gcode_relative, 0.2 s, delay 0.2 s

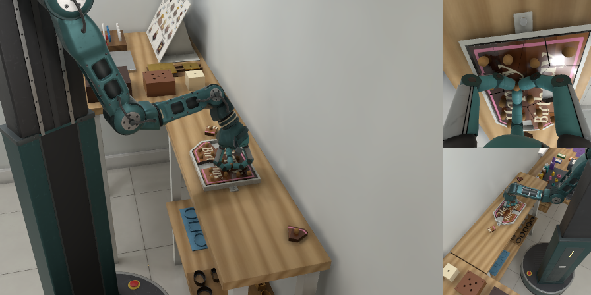R 228 389 14, 0 0 -100, -92 -40 0, 8, tips 0 -13 134, 10 6 134, -10 6 134. Base. Camera 1023 -498 856, -58 61 -54, 71 70 3

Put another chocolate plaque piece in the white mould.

G91 G1 X0.0 Y0.1 Z2.5 A0.0 B0.0 C0.0 S11.4
M100 (thumb) 0.0 -2.6 -0.6
M100 (index) 2.2 1.1 0.2
M100 (middle) -3.1 1.1 0.1
